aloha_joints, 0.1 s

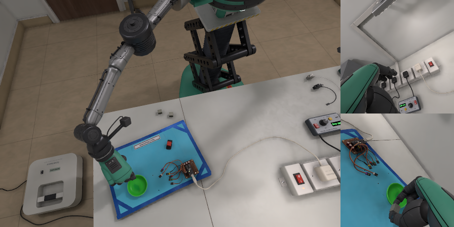R joints 75 65 -68 27 119 -61 -66, 523 -665 58, -1 -1 -100, 97 25 -1, 5, tips 15 33 124, 16 60 125, 7 45 63, -10 43 56, -22 42 51. L joints 112 18 -76 88 -114 94 -114, 564 -20 342, 0 0 -100, -100 0 0, 96, tips 15 12 123, 21 -106 124, 4 -106 125, -13 -107 122, -28 -104 102. Torso joints 202. Base. Camera 665 -532 687, -42 12 -90, 37 93 -5
[1.958, 0.313, -1.330, 1.529, -1.988, 1.643, -1.992, 1.00, 0.015, 0.012, 0.123, 0.021, -0.106, 0.124, 0.004, -0.106, 0.125, -0.013, -0.107, 0.122, -0.028, -0.104, 0.102, 1.301, 1.138, -1.179, 0.475, 2.077, -1.069, -1.148, 0.05, 0.015, 0.033, 0.124, 0.016, 0.060, 0.125, 0.007, 0.045, 0.063, -0.010, 0.043, 0.056, -0.022, 0.042, 0.051, 0.202, 0.000, 0.000, 0.000]

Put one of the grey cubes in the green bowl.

[1.957, 0.313, -1.331, 1.528, -1.989, 1.642, -1.993, 1.00, 0.015, 0.012, 0.123, 0.021, -0.106, 0.124, 0.004, -0.106, 0.125, -0.013, -0.107, 0.122, -0.028, -0.104, 0.102, 1.267, 1.200, -1.195, 0.632, 2.040, -0.944, -0.941, 0.00, 0.016, 0.047, 0.120, 0.017, 0.048, 0.121, 0.007, 0.045, 0.063, -0.010, 0.042, 0.056, -0.021, 0.041, 0.051, 0.202, 0.000, 0.000, 0.000]
